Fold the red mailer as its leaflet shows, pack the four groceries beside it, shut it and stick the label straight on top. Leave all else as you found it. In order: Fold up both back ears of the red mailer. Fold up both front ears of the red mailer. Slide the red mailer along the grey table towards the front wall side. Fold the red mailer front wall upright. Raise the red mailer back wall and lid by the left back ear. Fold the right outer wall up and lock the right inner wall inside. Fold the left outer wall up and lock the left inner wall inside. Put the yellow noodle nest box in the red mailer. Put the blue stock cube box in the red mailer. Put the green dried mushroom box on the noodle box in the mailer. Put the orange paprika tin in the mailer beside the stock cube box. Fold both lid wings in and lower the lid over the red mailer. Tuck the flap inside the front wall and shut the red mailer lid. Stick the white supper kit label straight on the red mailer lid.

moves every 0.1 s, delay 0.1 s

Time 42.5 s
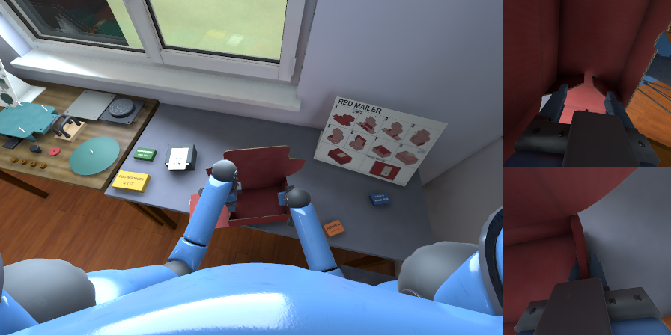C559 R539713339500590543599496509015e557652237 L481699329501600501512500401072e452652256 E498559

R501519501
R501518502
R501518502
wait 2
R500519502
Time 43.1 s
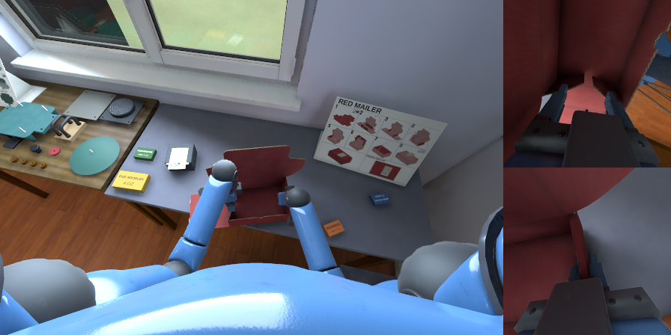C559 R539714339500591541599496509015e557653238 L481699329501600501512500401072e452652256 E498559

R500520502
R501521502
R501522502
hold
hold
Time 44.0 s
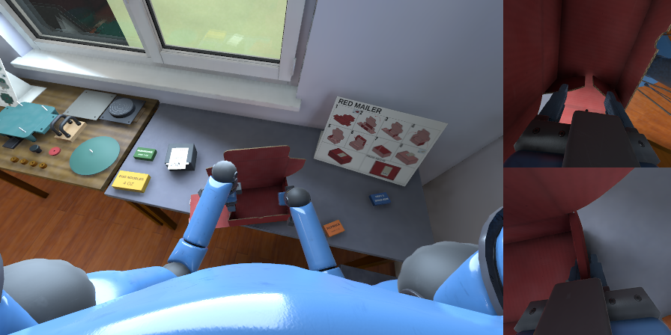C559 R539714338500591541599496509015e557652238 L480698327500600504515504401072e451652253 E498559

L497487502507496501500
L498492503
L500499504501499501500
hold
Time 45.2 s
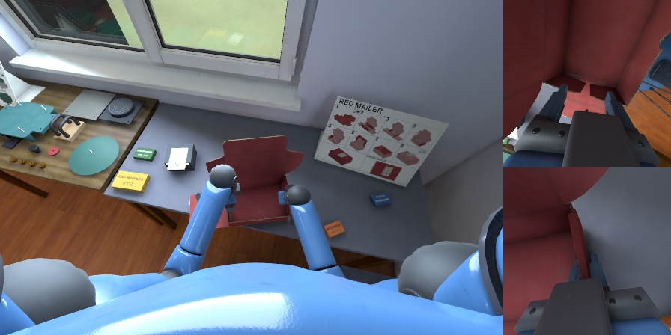C559 R539714338500592539599496510016e556653237 L479694327498599510518511402072e450653249 E498559

R500504500502500500524
R501505500502500499500
R504506500502500494500
R507506500502500489500 L500501500
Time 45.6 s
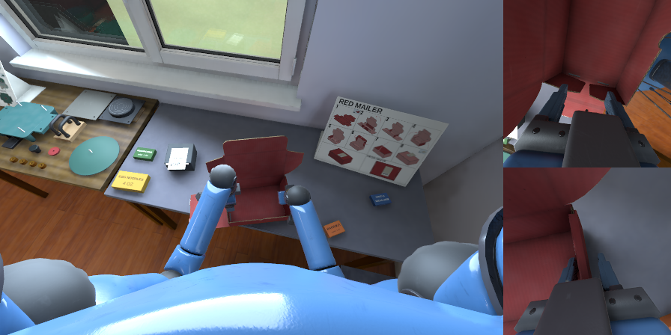C559 R540714338503592540599492510040e557653238 L480694327498599511518511402072e450653249 E498559

R508505500503500487500
R508506500503500488500
R505509500502501492500
R503513499
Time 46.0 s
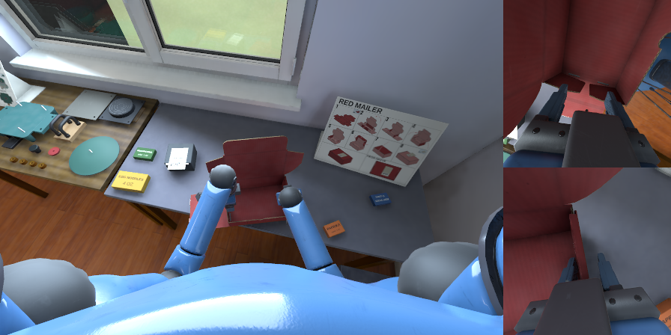C559 R542713339516590541597478510040e557653239 L479694327498599511518511402072e450653249 E498559

R502517499
R502520499
R502522499
R503523499
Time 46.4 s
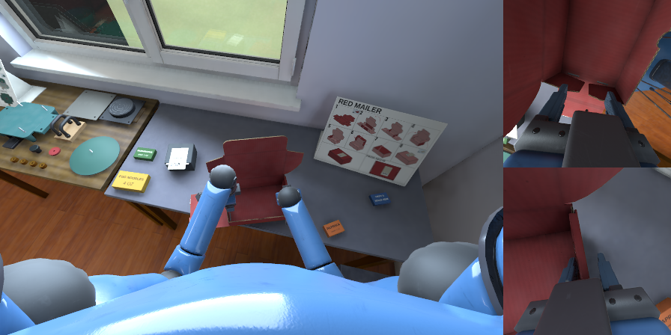C559 R542714340517590541597478510039e557653241 L479694327498599511518511402072e450653250 E498559

R503524499
hold
hold
hold
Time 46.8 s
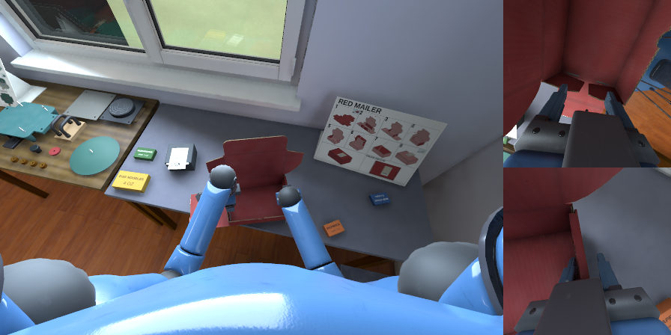C559 R542714340516590541597478510039e557653241 L480694327498599511518511402072e450653250 E498559

hold
hold
hold
hold
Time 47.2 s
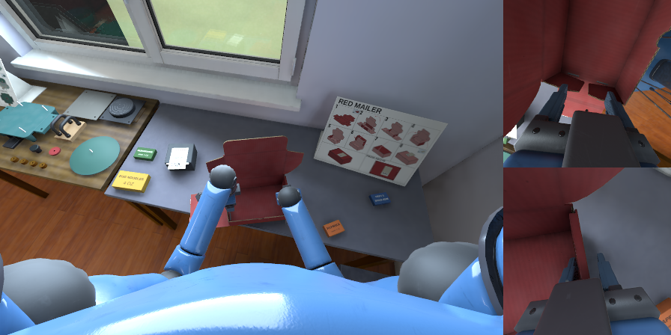C559 R542714340517590541597478510038e557653241 L480694327498599511518511402072e450653250 E498559

hold
hold
hold
R503520501505501499500
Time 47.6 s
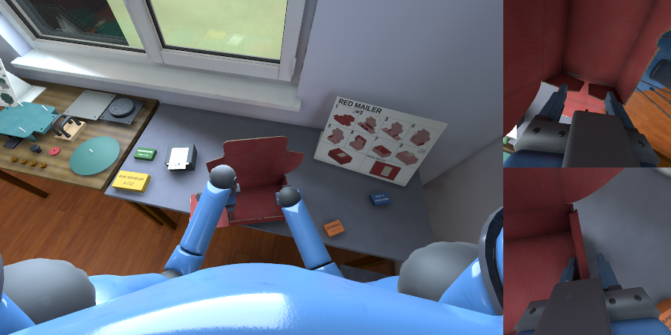C559 R542714340517590541597478510038e557653241 L480694327498599511518511402072e450653250 E498559

R503518503509501499500
R502516506512500500500
R502515507514501501500
hold
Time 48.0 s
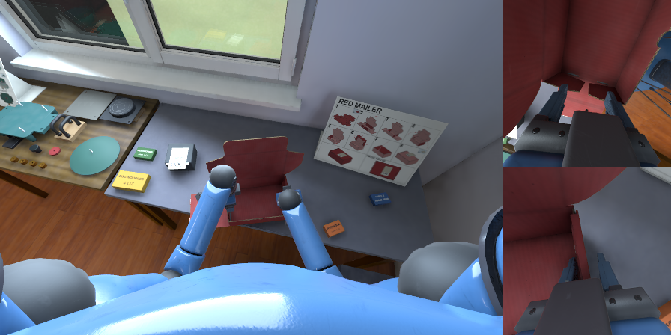C559 R542713341515586549597478508040e558652238 L480694327498599511518511402072e450653250 E498559

R503517503508501499500
hold
hold
hold
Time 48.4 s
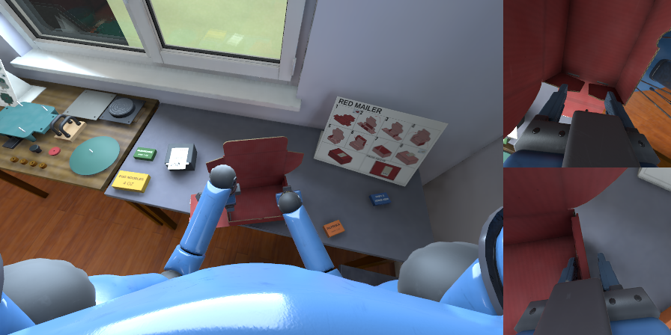C559 R541713341515585551597478508040e558652237 L480694327498599511518511402072e450653250 E498559

hold
hold
hold
R502509500
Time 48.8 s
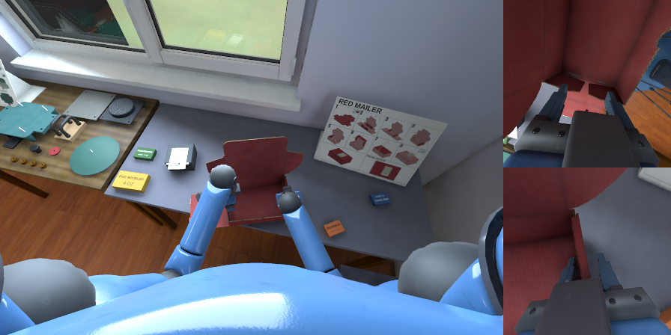C559 R541713341515585551597478508040e558652237 L479694327498599511518511402072e450653250 E498559

R499502499504502499500
R497501499499502503500
R496503498494501508500
R495502499491501510500
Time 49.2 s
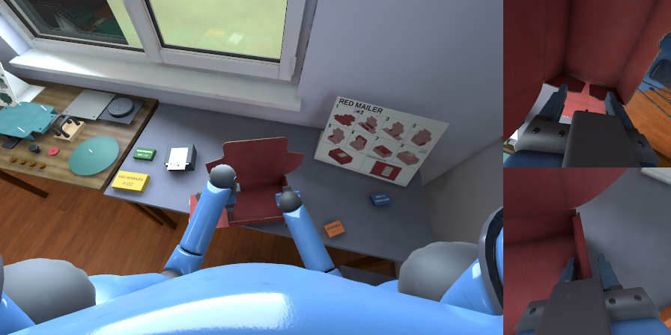C559 R540713339510589545598484508040e557652236 L479694326498599510518511402072e450653248 E498559

R495501499490500509500
R496500500493500506500
hold
hold
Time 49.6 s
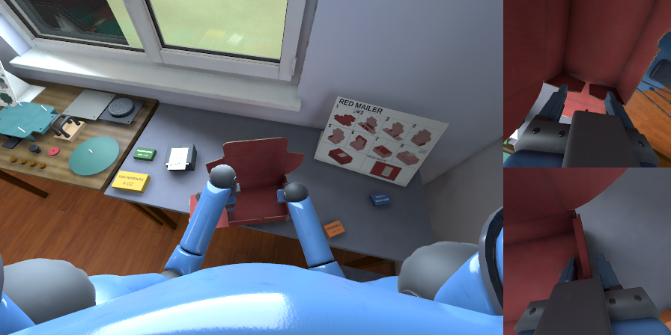C559 R538713338502593536599494509040e556653240 L479694326498599510518511402072e450653248 E498559

hold
hold
R500500500
R500500499
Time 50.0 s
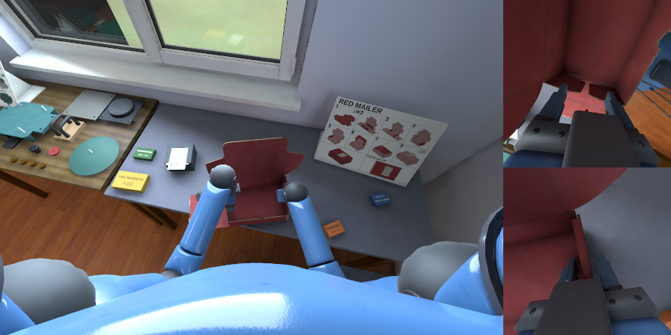C559 R538713339502593536599494509040e556653240 L479694326498599510518511402072e450653249 E498559

R500499498
R501499498
hold
hold
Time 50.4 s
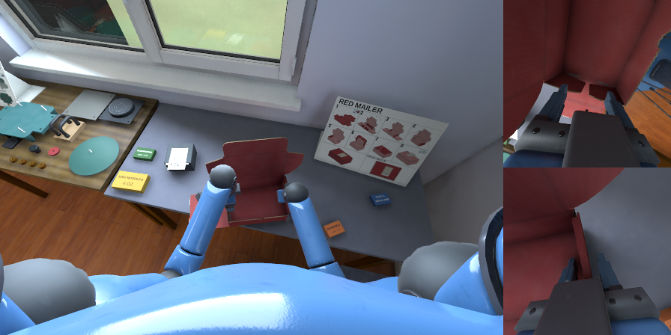C559 R539713338502593536599494509040e556653239 L479694326498599510518511402072e450653249 E498559

hold
R499502500502499502468 L492498499500492500460
R499502500504498503500 L484495498499485499460
R500502500504498504500 L481495498499482499460
R499502500504499504500 L481498497499482499460
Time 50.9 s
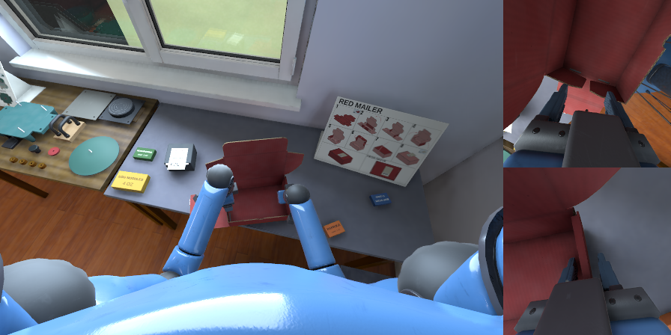C559 R538713338499592539599497511040e556652237 L475693326498600509532510406056e449653247 E498559

R499504500 L481499497499482499460
R500506499 L481500498499482499465
R501509499500499500500 L481501499499482499500
R501512499 L481501499499482499500
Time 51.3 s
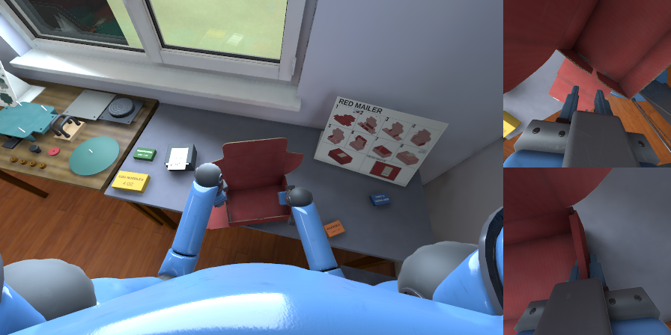C559 R538713339496591542599500511013e557652236 L467692325497600507557507418021e448653246 E498559

R501512499500500500494 L481501499499482500500
L481502499499483500500
L482502499499483499500
L482501500499482499500
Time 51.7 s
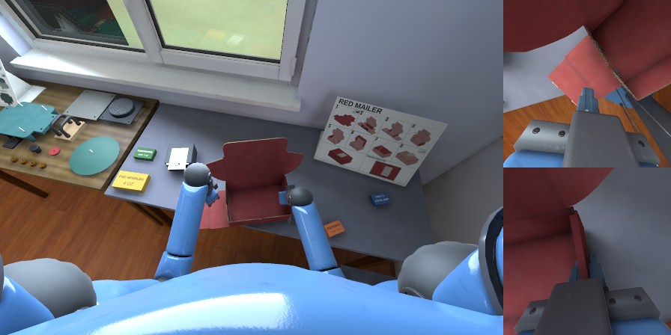C559 R538713339495591542599500512013e557652237 L459693325497600506575506434000e448653245 E498559

L481501500499482499500
L481502500499482499500
L482502499499482500500
L482502499499483500500
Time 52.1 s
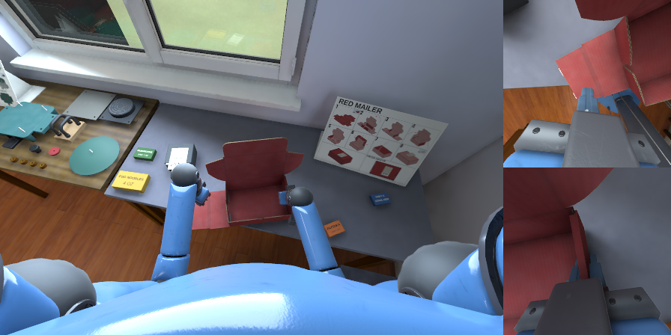C559 R538713339495591542599500512013e557652237 L450693324498600503592503460000e447653244 E498559

L481501499499483499500
L481501499499482499500
L482502500499482499500
L482502500499482499500
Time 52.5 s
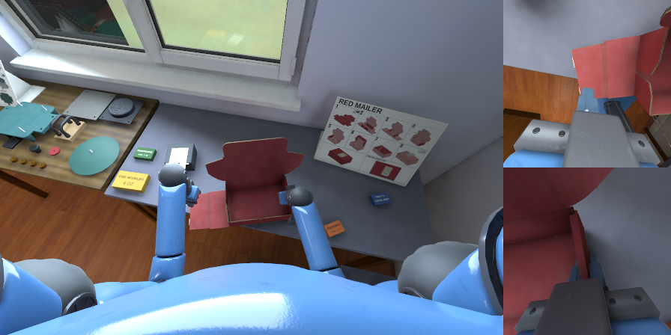C559 R538713339495591542599500512013e557652237 L442694323499600502598502483000e447653244 E498559

L481501500499482500500
L482504499499484500500
L489520500499490500500
L495537501
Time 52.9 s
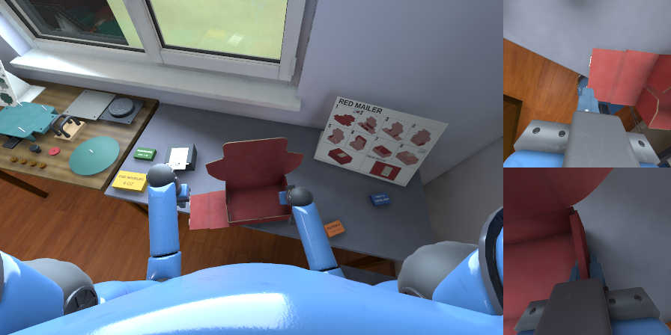C559 R538713339495591542599500512013e557652237 L434695322500600501600500509000e447653245 E498559

L498544501
L499541501
L500525501
L500508501
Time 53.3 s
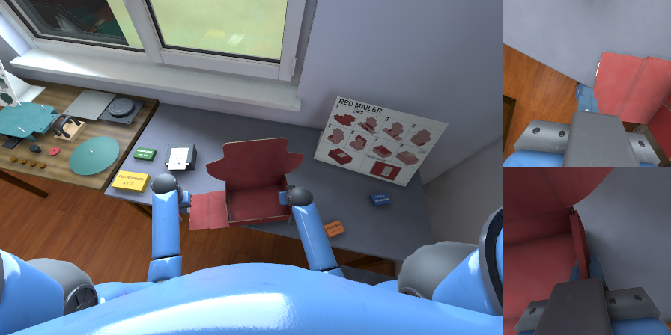C559 R538713339495591542599500512013e557652237 L432712322500600500599500512000e447653244 E498559

hold
hold
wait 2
L501500501
L501500500
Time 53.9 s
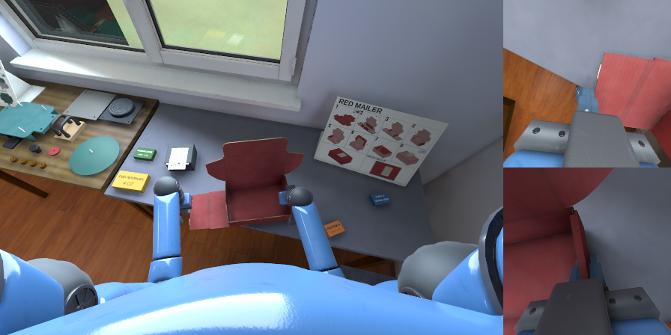C559 R538713339495591542599500512013e557652237 L432714322500600500599500512000e447653243 E498559

hold
hold
hold
L501507501
L502512500500499500500
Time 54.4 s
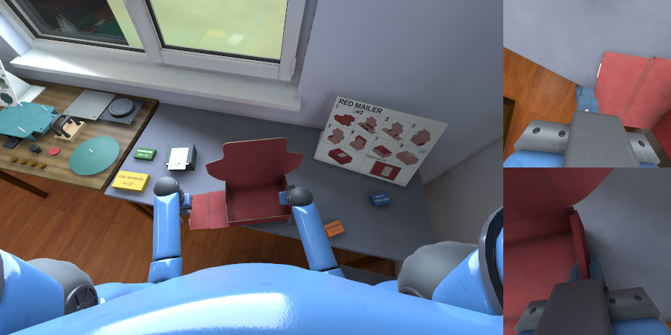C559 R538713339495591542599500512013e557652237 L432714321500600500599500512000e447653243 E498559

L505509500
L507502502500500499500
L506499502502500497500
L503496502504500494500
